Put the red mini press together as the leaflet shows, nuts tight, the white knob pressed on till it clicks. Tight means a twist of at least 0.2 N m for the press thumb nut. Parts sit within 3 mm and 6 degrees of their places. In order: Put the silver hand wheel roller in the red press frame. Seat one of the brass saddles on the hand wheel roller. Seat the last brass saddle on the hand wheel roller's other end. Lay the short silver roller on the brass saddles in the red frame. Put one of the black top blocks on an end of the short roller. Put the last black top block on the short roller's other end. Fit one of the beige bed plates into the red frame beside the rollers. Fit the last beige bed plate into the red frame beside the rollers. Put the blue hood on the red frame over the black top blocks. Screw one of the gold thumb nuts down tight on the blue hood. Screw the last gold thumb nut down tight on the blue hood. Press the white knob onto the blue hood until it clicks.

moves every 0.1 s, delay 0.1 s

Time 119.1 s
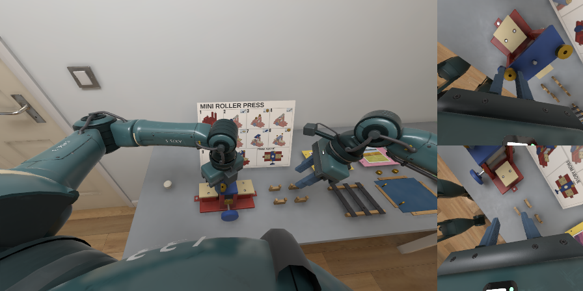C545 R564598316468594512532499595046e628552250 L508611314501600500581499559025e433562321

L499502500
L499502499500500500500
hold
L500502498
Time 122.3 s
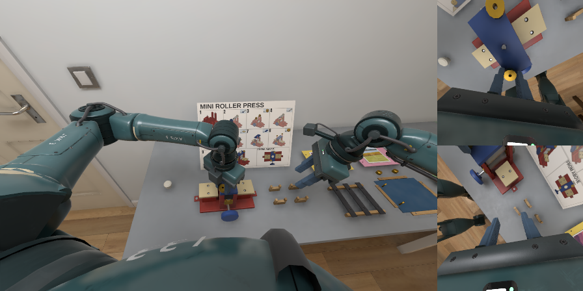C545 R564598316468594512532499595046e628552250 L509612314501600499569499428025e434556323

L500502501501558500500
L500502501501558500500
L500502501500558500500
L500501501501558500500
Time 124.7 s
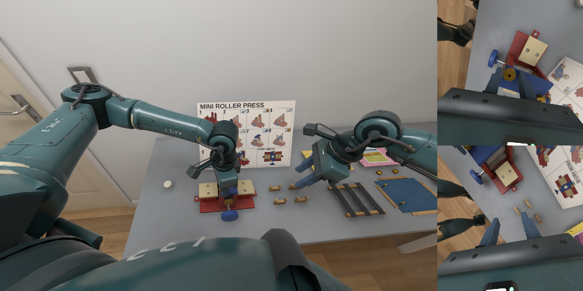C545 R564598316468594511532499595046e628552250 L509613314501600499465502593035e435546325

L500500499500444500500
L500500500500444500500
L500500500499444500500
L500500500499444500500
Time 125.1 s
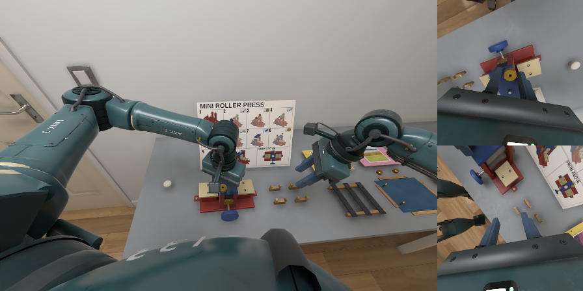C545 R564598316468594511532499595046e628552250 L509612314501600499407501537035e434547325

L500500500500444500500
L500500500500444500500
L500500500500444500500e499504499
L500500500500444500500
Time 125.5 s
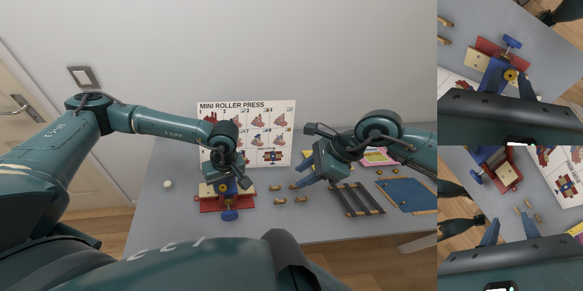C545 R564598316468594511532499595046e628552250 L509612314501600499411501454035e434550324

L500501499500444500500
L500501500500444499500
L501500500500444499500e499504499
L500500500499444500500
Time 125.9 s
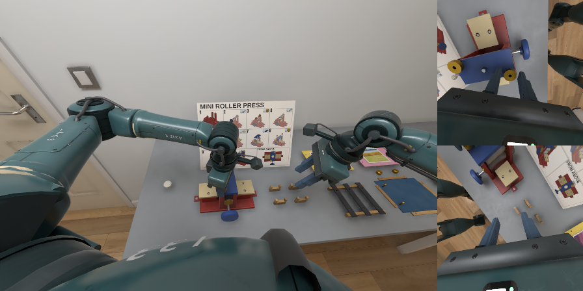C545 R564599316468594511532499595046e628552250 L509613314502600499475500403035e434553324

L500500500499444500500
L500500500500444500500
L500500500500444500500
L500500500499444500500
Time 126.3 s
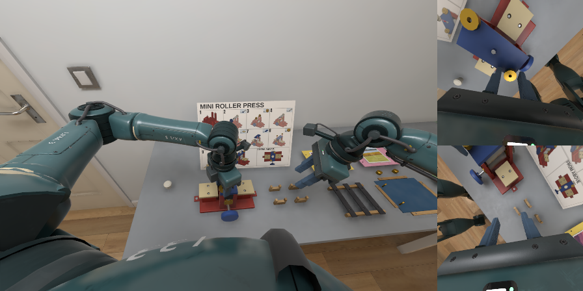C545 R564598316468594511532499595046e628552250 L509613314501600499557499418035e433556323

L500500500499444500500e500505499
L500500500500444500500
L500500500500445500500
L500500499499444500500
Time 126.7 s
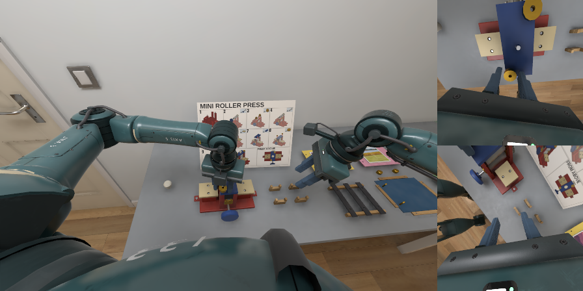C545 R564598316468594511532499595046e628552250 L509612314502600499597498478035e433559322

L500500499499444500500
L500500500500444501500
L500500500500448501465e501506498
L500500500500471500500
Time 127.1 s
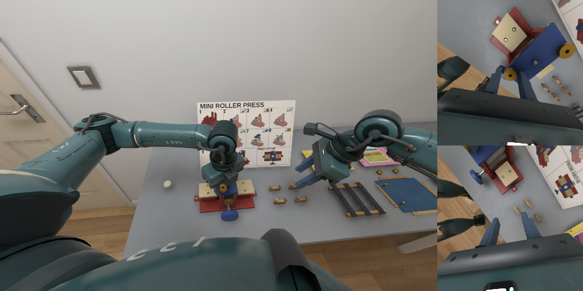C545 R564598316468594512532499595046e628552250 L508612314501600499575500566035e433563321

L500500500500500500500
L500501500500527500500
L500501500500547500500
L500501500500555500500
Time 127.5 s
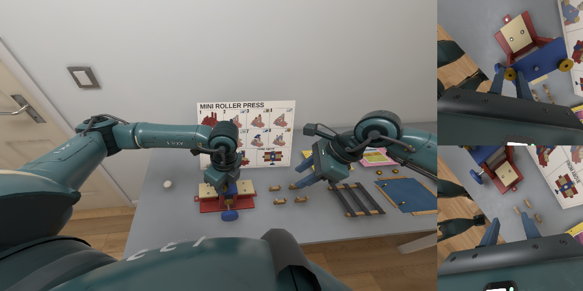C545 R564598316468594511532499595046e628552250 L509612314501600499570500572025e434563321

L500501500501557500500
L500501501501557500500
L500501501500557500500
L500501501500556500500
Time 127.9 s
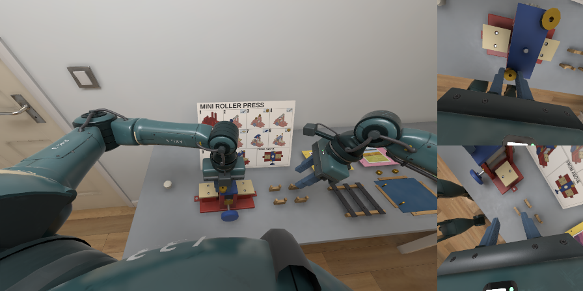C545 R564598316468594511532499595046e628552250 L509612314501600499600499495025e434560322

L500501501501556500500
L501501501501556499500e500489503
L501500501500557500500
L501500501501557500500
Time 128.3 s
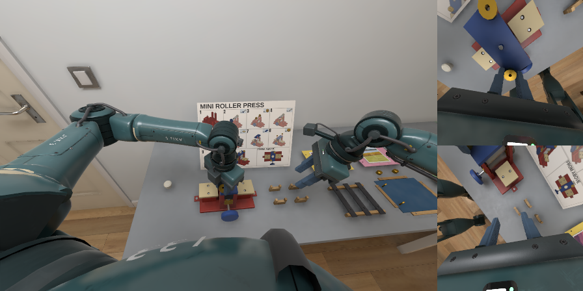C545 R564598316468594512532499595046e629552250 L508612314501600499562498422025e434556323

L501500500501557499500
L501500500500556499500
L501500500501556500500
L501500500501557500500
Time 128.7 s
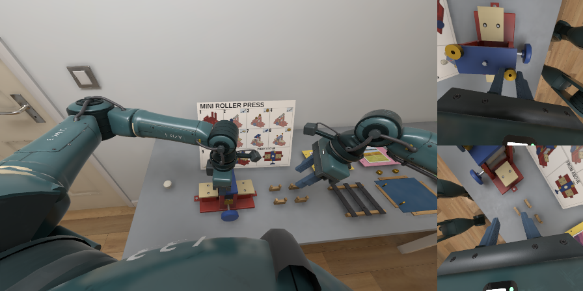C545 R564598316468594511532499595046e628552250 L508612314501600499482499402025e434552324

L501500500500557500500
L501500500500556499500
L501500500500557499500
L500500500501557500500
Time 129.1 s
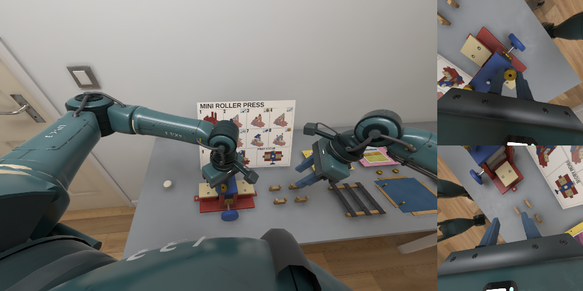C545 R564598316468594511532499595046e629552250 L509612314501600499414500450025e434550324

L500500500501557500500
L500500500500556500500e501492501
L500500500500556500500
L500500500500557500500
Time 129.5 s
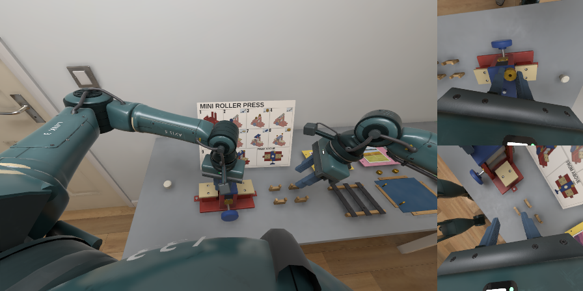C545 R564598316468594511532499595046e628552250 L509613314501600499405501532025e435548325

L500500500500557500500
L500500500501557500500
L499500500501552500500
L499500500500533500500
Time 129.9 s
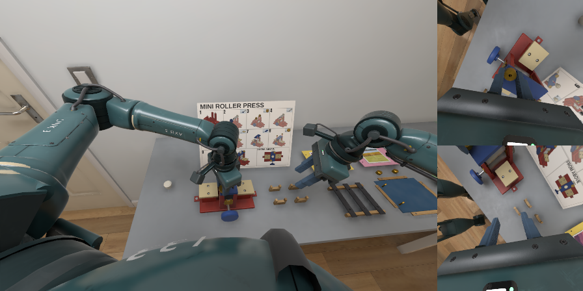C545 R564599316468594511532499595046e628552250 L509613314501600499463501593025e435546325

hold
hold
hold
L500500501500496500510
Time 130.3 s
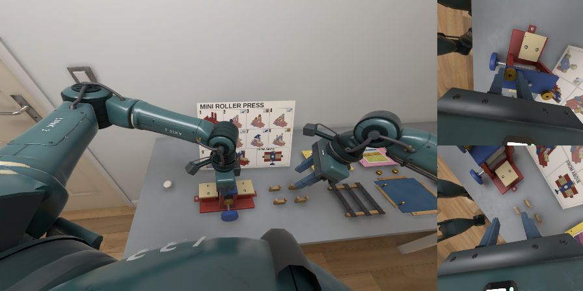C545 R564599316468594511532499595046e628552250 L509613314501600499491501600025e435545325

L500500500500489500500
L500500500500471500500
L500500500500454500500e499501500
L500500500500446500500
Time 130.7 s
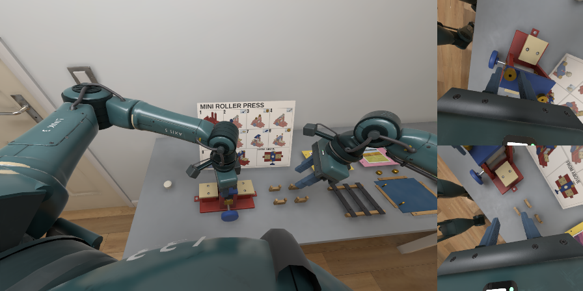C545 R564599316468594511532499595046e628552250 L509613314501600499470501595035e435546325

L500500500500444500500
L500500500499444500500
L500500500499444500500
L500500500500444500500
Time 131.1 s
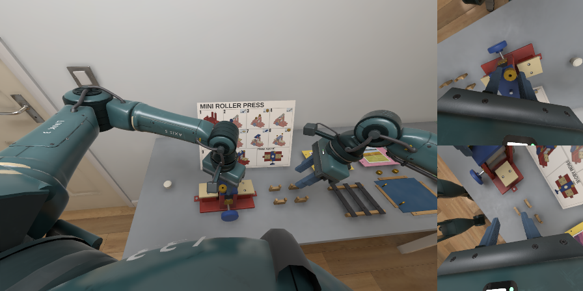C545 R564598316468594511532499595046e628552250 L509613314501600499409502542035e435547325

L500500500500444500500e501504499
L501500499500444500500
L501500500500444500500
L500501500500444499500
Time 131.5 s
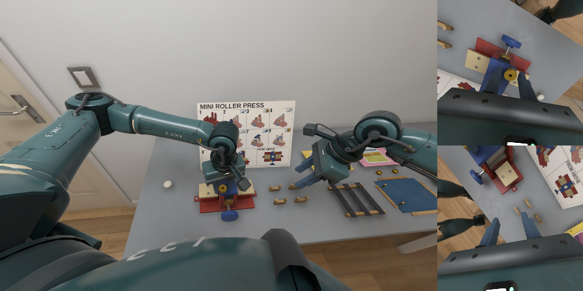C545 R564599316468594512532499595046e628552250 L509613314501600499409501459035e435550324

L499501500500443499500e497504499
L500500500499444500500
L501499500499444500500
L501500500500444500500
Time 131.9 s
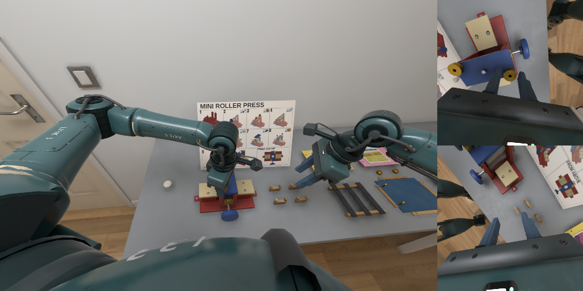C545 R564598316468594511532499595046e628552250 L509613314501600499470499404035e434552324

L499501500500444500500
L500500500500445500500
L500500499499445500500
L500500500499444500500e500506498
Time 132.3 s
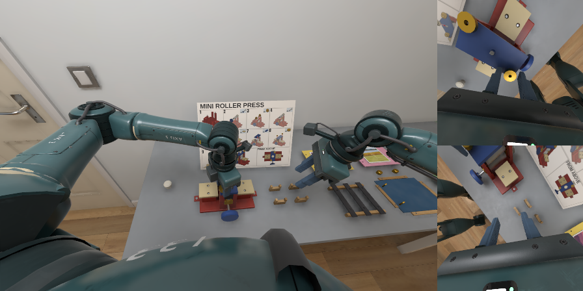C545 R564598316468594511532499595046e628552250 L509613314501600499552499415035e434556323

L500500500500444500500
L500500500500444500500
L500500499500444500500
L500500500500444500500e500505499
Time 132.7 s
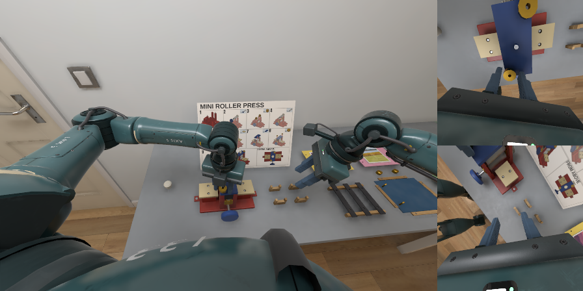C545 R564598316468594511532499595046e628552250 L509613314502600499599498483035e433559322

L500500500499444500500
L500500500499444500500
L500500500500448500465
L500500500500472500500
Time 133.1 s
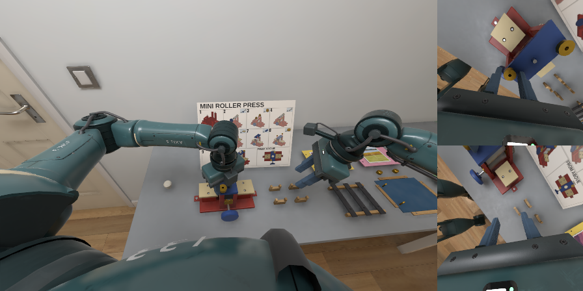C545 R564598316468594511532499595046e628552250 L509612314502600499578499563035e433562321

L500500500500499500500
L500500500500527500500
L500500500500547500500
L500500501500555500500
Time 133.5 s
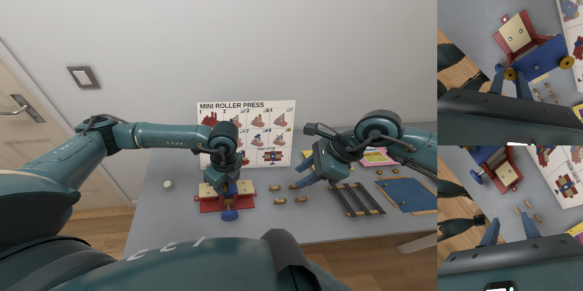C545 R564598316468594511532499595046e628552250 L509612314502600499573499568025e433563321

L500500501501556500500
L500500501501556500500
L501500501501556500500e501490503
L501500501501556500500
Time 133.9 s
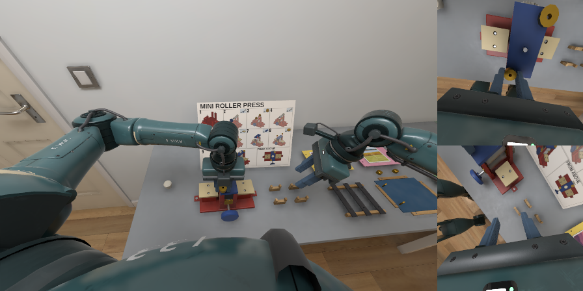C545 R564598316468594512532499595046e628552250 L509612314502600499600498491025e433560322

L501500501501556500500
L501500501501556500500
L502500501501556500500
L502500501501557499500
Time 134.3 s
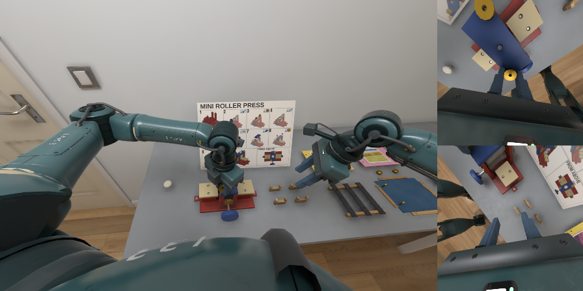C545 R564598316468594511532499595046e629552250 L508613314501600498559498420024e434556323

L502500501501557499500
L502500500501556499500e501491502
L502500500501556499500
L502500500501556499500
